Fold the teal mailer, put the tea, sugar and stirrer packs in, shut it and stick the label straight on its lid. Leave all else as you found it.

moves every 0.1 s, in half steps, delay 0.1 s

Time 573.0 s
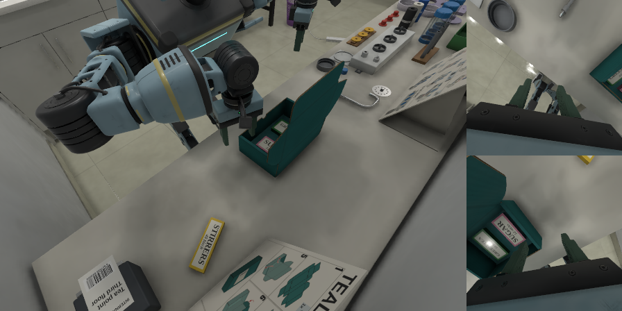C555 R491619344500600500406500467066e416574321 L550610446500600501467501406051e577571517

R455510394501544501500e438512496
R470516389501542501500
R480516384499542501500
R483518384497542500500
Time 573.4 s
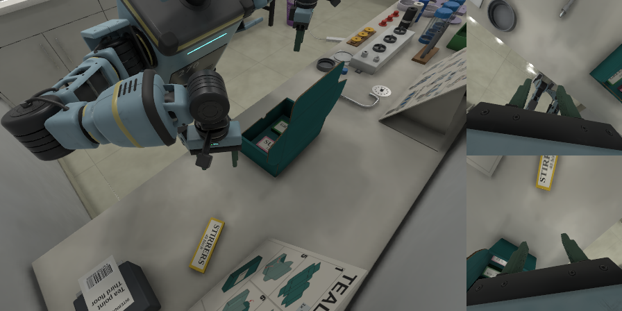C555 R482622321500600500400500499066e406577321 L550610446500600500467501405051e577571517

R482518389497542500500
R483516393499540499500
R486514410500532500500
R491510431499524501500
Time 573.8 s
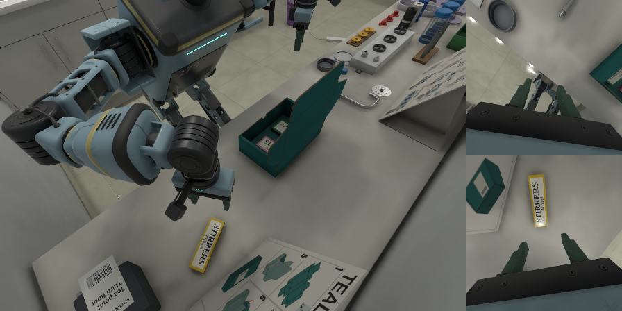C555 R478625297500600500404500529066e406579320 L550610446500600500467501405051e577571517

R496506463497514500500e507496498
hold
hold
hold
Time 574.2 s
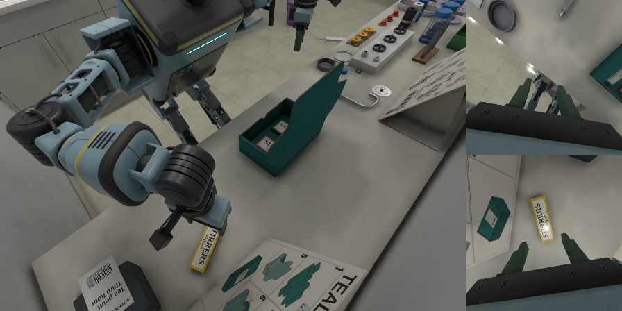C555 R477626291500600500407500537066e406579320 L550610446500600501467501406051e577571517

hold
hold
hold
R501500501
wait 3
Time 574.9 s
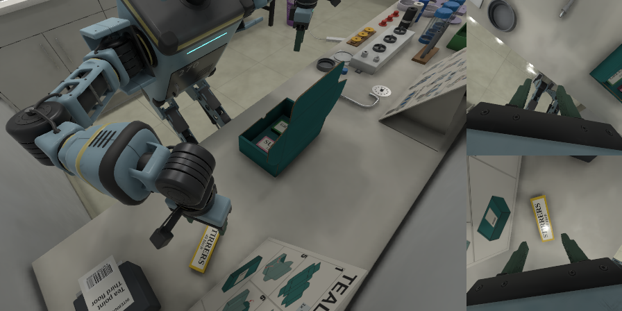C555 R477626291500600499407500537066e407579320 L550610446500600501467501405051e577571517

R497522497
R497546494
R496566493
R496572493
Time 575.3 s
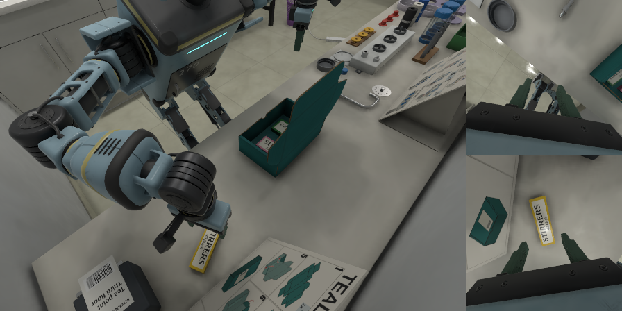C555 R476635290500600500407500537066e406582320 L550610446500600501467501405051e577571517

R497570494
R499560499
R500546500
R499532499
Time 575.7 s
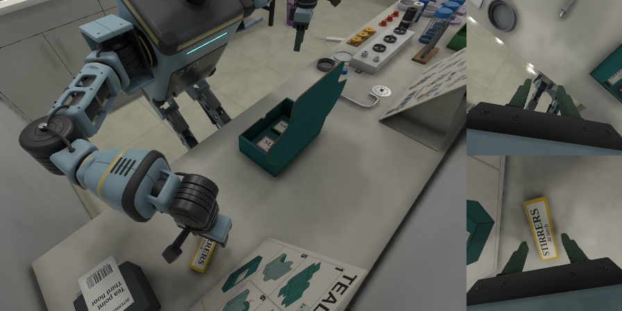C555 R476648289500600500407500537066e406588320 L550610446500600501467501405051e577571517

R500516500
R500506500
hold
R500500500500500500462
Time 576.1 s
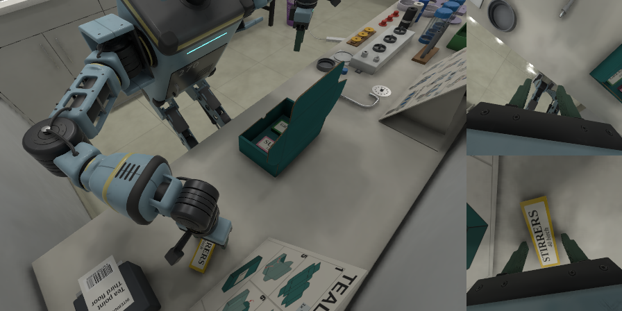C555 R476650289500600499407500537066e406589320 L550610446500600501467501405051e577571517

hold
hold
hold
hold
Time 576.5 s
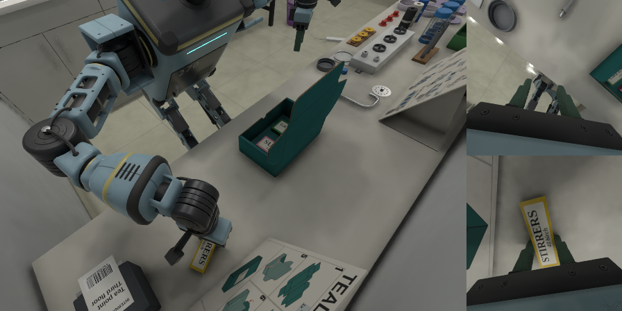C555 R476650289500600499407500537039e406589320 L550610446500600501467501405051e577571517

hold
R500496500
R500476500
R500454500e500478500
R500438500e499470501
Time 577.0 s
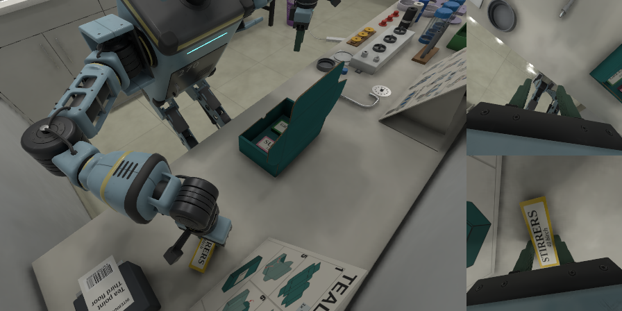C555 R476645289500600499407500537039e406587320 L550610446500600501467501405051e577571517

R500434500e501472501
R500458500e501482501
R500486500
hold
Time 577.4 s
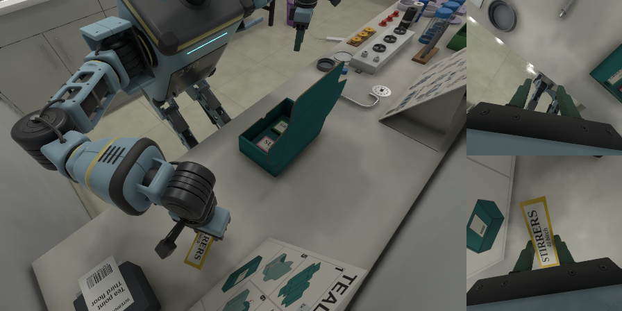C555 R476636289500600500407500537039e406583320 L550610446500600501467501405051e577571517

hold
R500464500500504500500
R500428506500508500500
R506416534500510500500
R513432568500512500500
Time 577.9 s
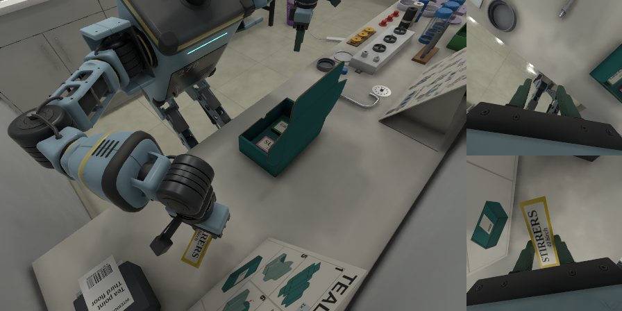C555 R476626290500600500409500540039e406578320 L550610446500600501467501405051e577571517

R518460597500514500500
R520486616501514501500e497486503
R521498623501512501500e506484503
R523500627500512500500
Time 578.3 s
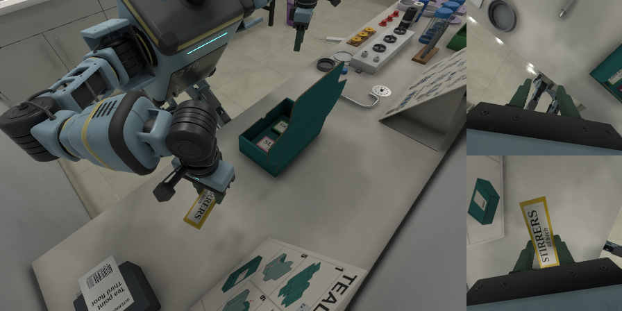C555 R480619312500600499413500549039e405575321 L550610446500600501467501405051e577571517

R524500628501512499500
R529502624503512500500
R549504611501512501500
R572504599500512500500e597476515
